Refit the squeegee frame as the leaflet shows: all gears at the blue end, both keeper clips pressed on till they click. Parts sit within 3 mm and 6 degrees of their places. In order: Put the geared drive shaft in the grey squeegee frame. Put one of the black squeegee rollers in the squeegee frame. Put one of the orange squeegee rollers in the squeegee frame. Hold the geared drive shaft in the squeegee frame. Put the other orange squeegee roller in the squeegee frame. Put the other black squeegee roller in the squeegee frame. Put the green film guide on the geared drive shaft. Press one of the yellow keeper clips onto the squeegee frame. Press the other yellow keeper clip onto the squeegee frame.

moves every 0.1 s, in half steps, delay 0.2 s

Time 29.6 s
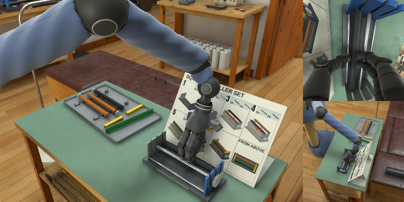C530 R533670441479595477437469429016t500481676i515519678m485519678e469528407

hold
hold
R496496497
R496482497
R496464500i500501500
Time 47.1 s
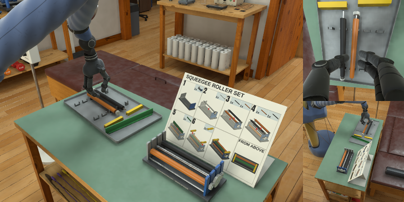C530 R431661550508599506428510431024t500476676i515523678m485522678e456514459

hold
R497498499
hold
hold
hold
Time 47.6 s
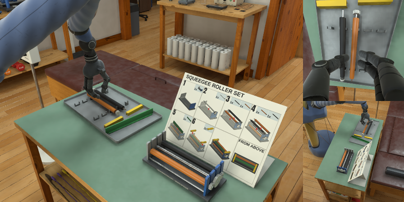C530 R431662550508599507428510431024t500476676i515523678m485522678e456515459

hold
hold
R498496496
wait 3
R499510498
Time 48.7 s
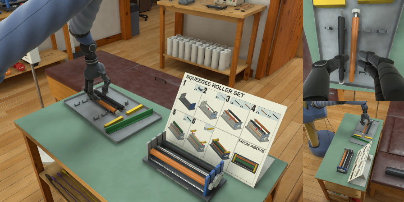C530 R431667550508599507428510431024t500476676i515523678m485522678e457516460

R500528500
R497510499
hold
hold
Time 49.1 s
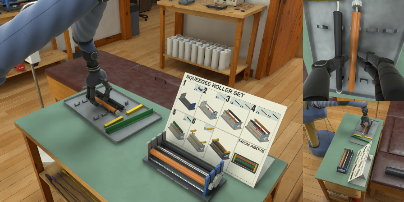C530 R432675550508599507428510431024t500476676i515523678m485522678e458521465

R497498499
Rt500503500i500496500m500496500
Rt500504500i500495500
Rt500499500i500495500m500496500
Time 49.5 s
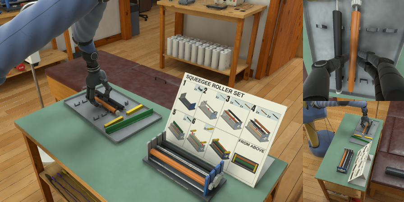C530 R432676550508599507428510431023t500476676i515522678m485522678e458521465

Ri500495500m500496500
Rt500499500i500501500m500495500
Ri500501500m500495500
Rt500508498i500494498m500496498
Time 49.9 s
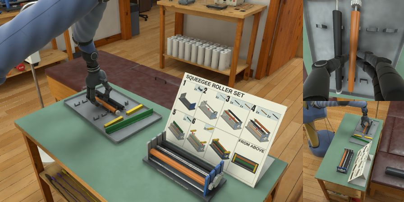C530 R432676550508599507428510431019t500476677i515518678m485518678e458521465

Rt500516494i500487495m500490495
Rt500521491i500483493m500485493
Ri500485494
Rt500520492i500484494m500485494
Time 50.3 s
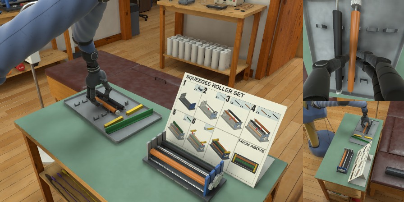C530 R432676550508599507428510431016t500478676i515516677m485516678e459521465

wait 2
R499482498
R500464496
R505436488
R515414481
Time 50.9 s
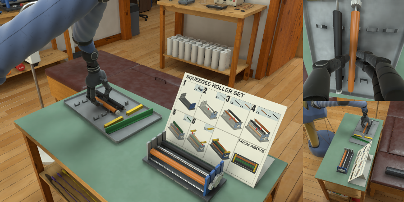C530 R432675550508599507428510431015t500479676i515516678m485516677e458521465

R529410465
R544418450
R557436436498498501500
R564452428496498502500
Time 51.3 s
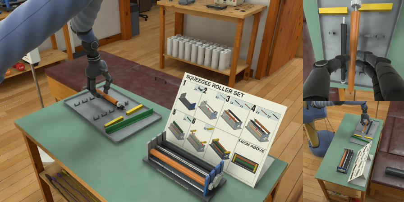C530 R436659546507599507428511431015t500479676i515516678m485516677e458515451

R567470422
R571480420496498500500
R572488417
R572492417496498500500
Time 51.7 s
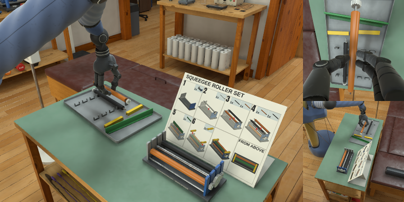C530 R449649532506600507429509430015t500479676i515516678m485516677e463516428

R572496417
R572496417497500499500
R572494417497500499500e489502431
R572494417496498500500e482490440
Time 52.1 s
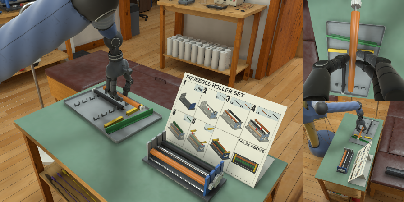C530 R465648514504600506430507429015t500479676i515516678m485516677e465521407

R572494417496498500500
R572494417
R573494416498498501500
R572492417496498502500
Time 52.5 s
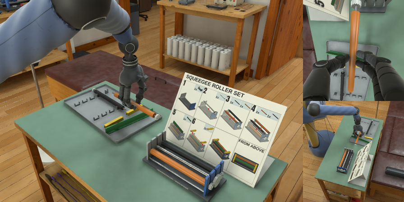C530 R481648497503600504431505428015t500479676i515516678m485516677e462521392

R570494418
R571494420497500499500
R571492420497498499500
R570492418496498500500
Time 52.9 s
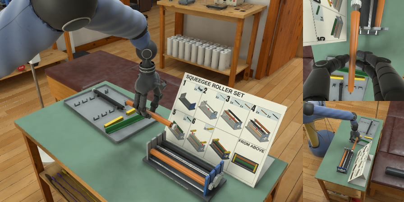C530 R497647479501600503432503427015t500479676i515516678m485516677e457518382

R570492418
R571494420497498499500
R570496418
R568498419
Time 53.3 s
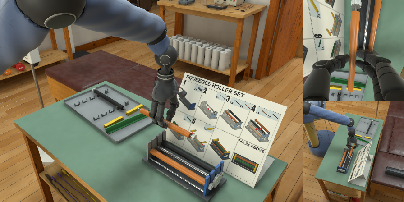C530 R513647462500600501433501426015t500479676i515516678m485516677e453515377

R559506428
R549514443
R529516465
R511514483
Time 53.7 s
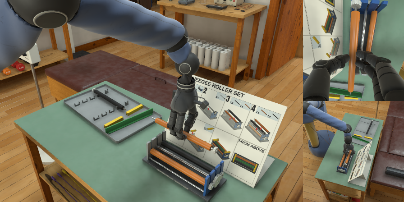C530 R528648446500600501433500426015t500479676i515516678m485516677e452515375

R502508495
R499502498500500500500
hold
hold
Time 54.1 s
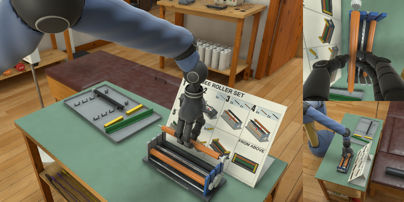C530 R532652441500600500433500426015t500479676i515516678m485516677e453517375

hold
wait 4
R498498496
R499500494
R497500495499500498500
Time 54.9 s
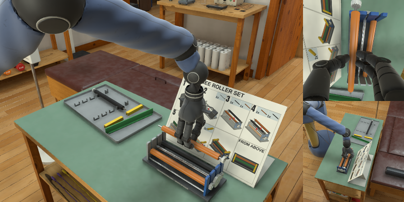C530 R532652441500600500433500426015t500479676i515516678m485516677e453517375

R497498495
R498498496
R498500496
R497506499
